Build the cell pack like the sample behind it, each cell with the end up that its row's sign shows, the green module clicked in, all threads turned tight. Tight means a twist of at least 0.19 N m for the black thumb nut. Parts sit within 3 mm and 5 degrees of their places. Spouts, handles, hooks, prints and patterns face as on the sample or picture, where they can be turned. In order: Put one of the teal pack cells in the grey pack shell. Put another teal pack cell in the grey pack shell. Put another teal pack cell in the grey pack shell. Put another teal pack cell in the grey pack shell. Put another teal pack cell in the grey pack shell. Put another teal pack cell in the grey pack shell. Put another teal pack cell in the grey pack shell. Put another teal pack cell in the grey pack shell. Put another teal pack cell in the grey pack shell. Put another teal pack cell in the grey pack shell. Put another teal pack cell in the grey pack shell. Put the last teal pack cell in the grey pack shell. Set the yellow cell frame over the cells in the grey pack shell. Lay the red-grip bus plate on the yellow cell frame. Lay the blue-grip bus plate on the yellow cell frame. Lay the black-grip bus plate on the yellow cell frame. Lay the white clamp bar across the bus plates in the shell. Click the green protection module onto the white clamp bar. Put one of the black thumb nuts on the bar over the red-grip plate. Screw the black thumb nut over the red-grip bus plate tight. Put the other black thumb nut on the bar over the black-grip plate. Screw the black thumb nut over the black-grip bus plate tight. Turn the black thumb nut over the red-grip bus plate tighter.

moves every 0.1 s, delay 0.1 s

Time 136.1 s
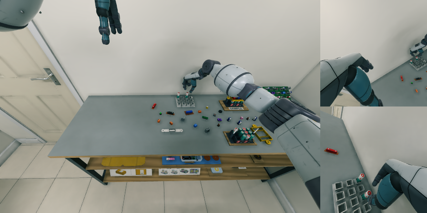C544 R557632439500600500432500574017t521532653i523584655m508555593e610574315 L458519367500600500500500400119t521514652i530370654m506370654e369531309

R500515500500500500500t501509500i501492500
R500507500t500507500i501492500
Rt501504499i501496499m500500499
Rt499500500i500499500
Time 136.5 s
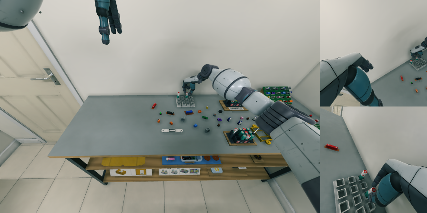C544 R557639439500600500433500574006t522540653i524577655m508555593e608577315 L458519367500600500500500400119t521514652i530370654m506370654e369531309

Rt500505499i500495499
Rt501511497i501489497m500499496
Rt502516495i503484495
R500499500m500500496
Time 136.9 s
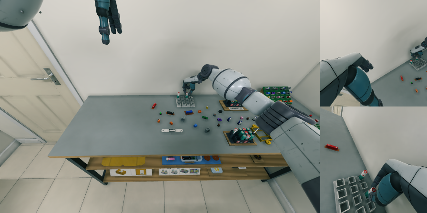C544 R556639439500600500433500574004t521541653i524575655m508554592e609577315 L458519367500600500500500400119t521514652i530370654m506370654e369531309

R500494500t502515495i503485495m500500496
R500487500m500500496
R502476498500501500500i502484495m500500496
R505470493500502500500m500500496e518487495
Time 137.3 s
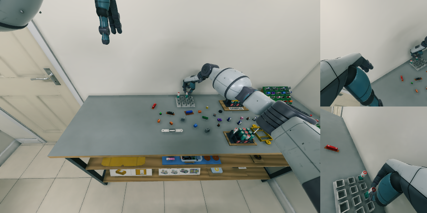C544 R556636439500600500433500574002t521542652i525575655m508554586e609576315 L458519367500600500500500400119t521514652i530370654m506370654e369531309

R512472481500504500500e531488485
R518481469500506500500m500500496e540493475
R525486459500508501500e548495465
R528489453499509501500
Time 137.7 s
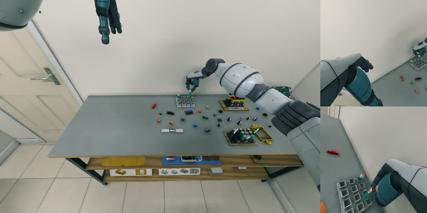C544 R561625432500600500437500578002t521542652i525574655m508554582e621572308 L458519367500600500500500400119t521514652i530370654m506370654e369531309

R530490450499510501500m500501498
R529488451499510501500
R529489450499510500500
R529489450499510500500
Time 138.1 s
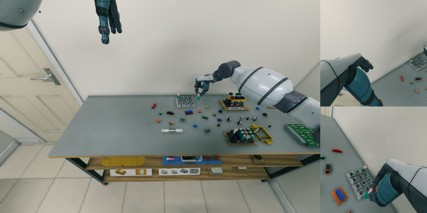C544 R572620412500600501448499586003t521542652i525574655m508555579e640569290 L458519367500600500500500400119t521514652i530370654m506370654e369531309

R530489450499510501500e536482452
R530489451499510501500e533479452
R530489451499511500500e530477452
R530490450499511500500
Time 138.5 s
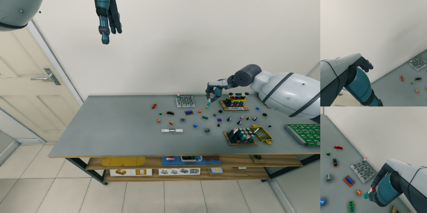C544 R584616392500600501461499592003t521542652i525574655m508555579e656563271 L458519367501600500500500400119t521514652i530370654m506370654e369531309

R530490450499510500500t503515496
R529489451499510501500
R529489451499510501500
R530489451499510500500
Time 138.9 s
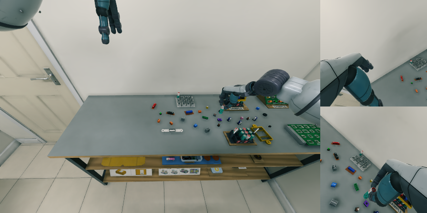C544 R596612371500600501476499597003t521542653i525574655m508555579e666552249 L458519367500600500500500400119t521514652i530370654m506370654e369531309

R529491452499510500500
R527495454499510500500
R524501460499508500500
R520509467499507500500
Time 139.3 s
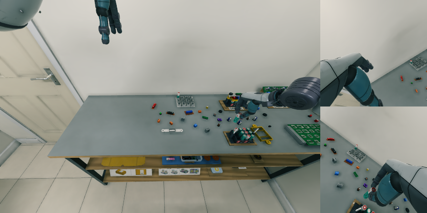C544 R608608351500600501491499600003t522542653i525574655m508555579e671537227 L458519367500600500500500400119t521514652i530370654m506370654e369531309

R515519476499505500500
R511527483499503500500
R506525492499502500500
R502519497
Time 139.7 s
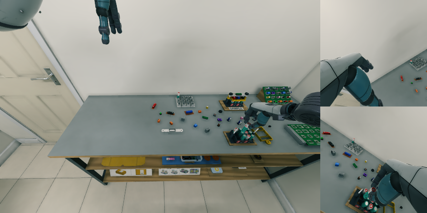C544 R615615339500600500498500600003t522542653i525574655m508555579e671529217 L458519367500600500500500400119t521514652i530370654m506370654e369531309

R500509500
R500503500
hold
Rt504515495
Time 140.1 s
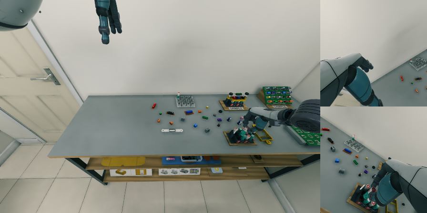C544 R615620338500600500499500600003t522542653i525574655m508555579e671530217 L458519367500600500500500400119t521514652i530370654m506370654e369531309

hold
R500502499502500500500
R500506498503500501500
R499513498503500501500
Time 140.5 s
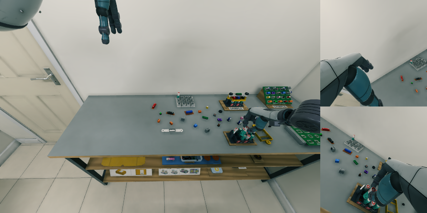C544 R615620338500600501499499600003t523542653i525574655m508555579e671530217 L458519367500600500500500400119t521514652i530370654m506370654e369531309

R499519498503500500500
R499524499
R500525500
R500525500
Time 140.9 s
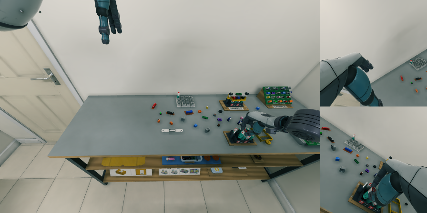C544 R615627338500600504499496600003t523542653i525574655m508555579e671531218 L458519367500600500500500400119t521514652i530370654m506370654e369531309

R500524500t502511497i501489496
R499518500t500504499i500496499
R500513500t500499500i500501500
R500506500
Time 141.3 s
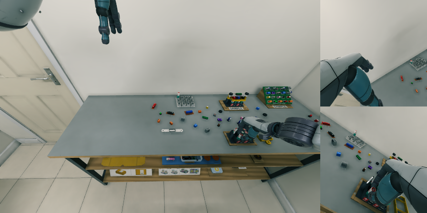C544 R615637338499600504499496600003t523541653i524575655m508555579e671534221 L458519367500600500500500400119t521514652i530370654m506370654e369531309

Rt500499500i500501500
hold
Rt500497500i500503500
Rt501495500i500504500
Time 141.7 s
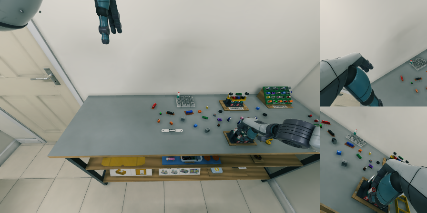C544 R615638338500600504499496600006t523540653i524577655m508555579e671535222 L458519367500600500500500400119t521514652i530370654m506370654e369531309

R500500500t501496500
Rt499498500i499502500m500499506
R500499500m500498509
R500494500m500499511
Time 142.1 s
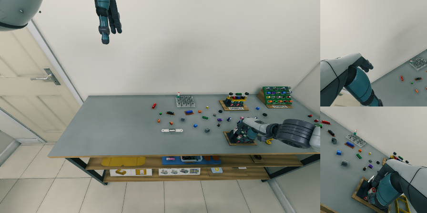C544 R615638338500600504499496600012t523535653i524581655m508555580e671535222 L458519367500600500500500400119t521514652i530370654m506370654e369531309

R500487500t499499500m500498505
R500477501m500500503
R499470502m500500503
R495467507500498500500e500497495
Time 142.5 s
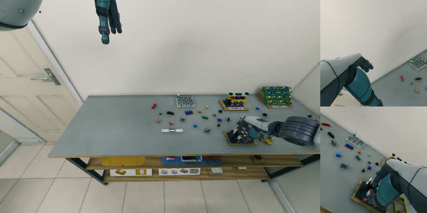C544 R615633338500600505499495600012t522535653i523581655m509553589e671533220 L458519367500600500500500400119t521514652i530370654m506370654e369531309

R490470513500497500500t500499500i499502500m500501502
R485476521500496500500t500498500i499503500m500501501
R480483527499495500500m500501501
R475491535499493500500
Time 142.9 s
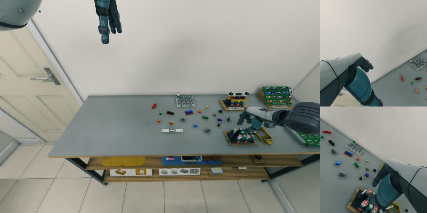C544 R611620343500600505496495600014t521534653i523582655m509554592e671533221 L458518367500600500500500400119t521514652i530370654m506370654e369531309

R470496540500491500500
R467500543500491500500
R466502545500491499500e487532552
R465503545500491499500
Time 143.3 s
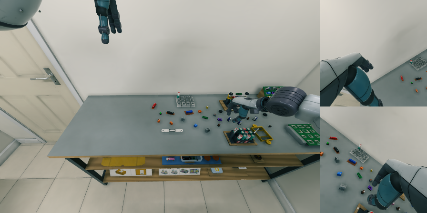C544 R600618359499600503484496599016t521533653i523584655m509554593e669546237 L458518367500600500500500400119t521514652i530370654m506370654e369531309

R465503545500491499500
R465504544500491500500
R466503545500491500500
R466503545501491500500
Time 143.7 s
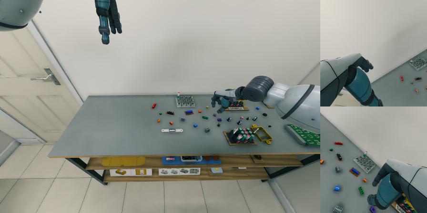C544 R585620378499600502471498596016t521533653i523584655m509554593e661559259 L458519367500600500500500400119t521514652i530370654m506370654e369531309

R466504545500490500500
R466503545500490500500e469513547
R465503545501491499500e467510546
R465503544501491499500e465509544
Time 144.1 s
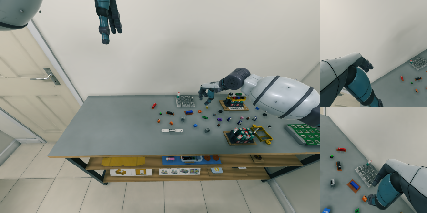C544 R571621397499600501458499591016t521533653i523584655m509554593e649567280 L458519367500600500500500400119t521514652i530370654m506370654e369531309

R465503544500491500500
R466503545500491500500
R466503545501491499500
R466503544501491499500
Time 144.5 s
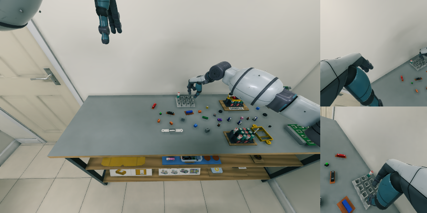C544 R557622415499600500446499584016t521533653i523584655m509554593e633570298 L458519367500600500500500400119t521514652i530370654m506370654e369531309

R467503544501491500500
R470505539500492500500e453498533
R476506532500494499500
R485508521501496499500
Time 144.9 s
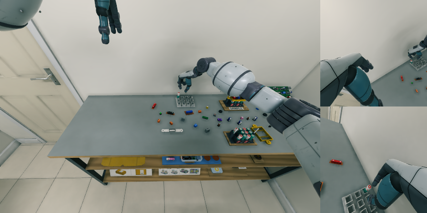C544 R543624433499600499435500576016t521533653i523584655m509554593e613571314 L458519367500600500500500400119t521514652i530370654m506370654e369531309

R493510510
R499508503
hold
hold
